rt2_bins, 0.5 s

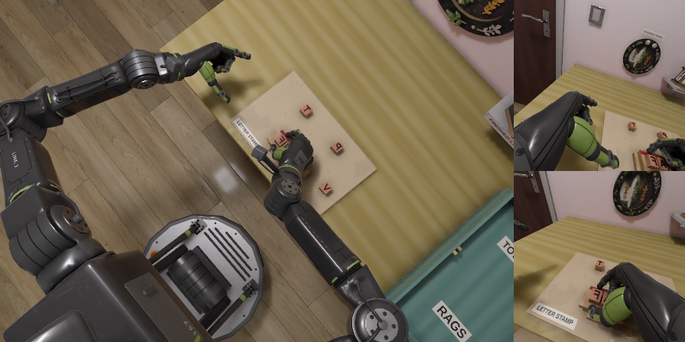R 502 129 56, 2 51 -86, 100 -4 0, 21, tips 16 22 124, 15 72 125, 7 45 68, -10 42 59, -22 41 53. L 510 307 139, 33 -72 -61, -91 -41 0, 72, tips 15 12 123, 15 -106 124, 7 -44 74, -10 -40 66, -22 -39 59. Base. Camera 319 19 988, 9 10 -99, 75 -66 0

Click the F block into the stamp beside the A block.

0 124 114 159 141 127 128 111 128 106 128 128 150 127 127 127 131 128 128 131 128 128 130 128 128 128 128 128 128 65 128 128 128 128 128 128 128 128 128 128 128 128 128 128 128 128 128 128
